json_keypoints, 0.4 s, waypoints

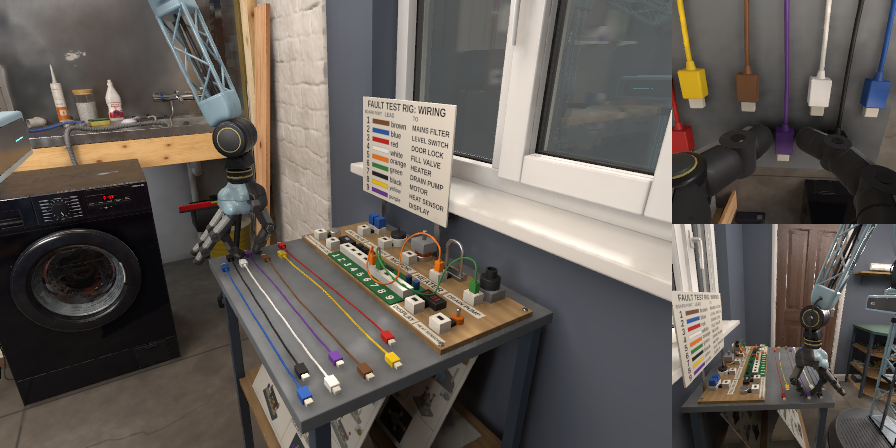R 556 233 24, 0 0 -100, -100 -4 0, 19, tips 0 -22 176, 30 125 157, 0 20 178, -30 122 160. Base. Camera 354 -707 447, 40 84 -36, 90 -44 -2
{"arm": {"points": [555.5, 233.7, 143.7, 575.4, 234.1, 23.8, 536.4, 232.7, 23.6], "thumb": [0.0, -22.1, 175.9], "index": [30.3, 124.6, 156.7], "middle": [0.0, 20.2, 178.2], "ring": [-30.3, 121.6, 159.7]}, "base": [0.0, 0.0, 0.000]}

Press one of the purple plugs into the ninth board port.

{"arm": {"points": [555.3, 233.6, 141.5, 565.1, 233.6, 21.5, 545.1, 232.9, 21.6], "thumb": [0.0, -17.9, 175.2], "index": [30.3, 124.4, 157.5], "middle": [0.0, 14.1, 177.5], "ring": [-30.3, 124.6, 156.7]}}
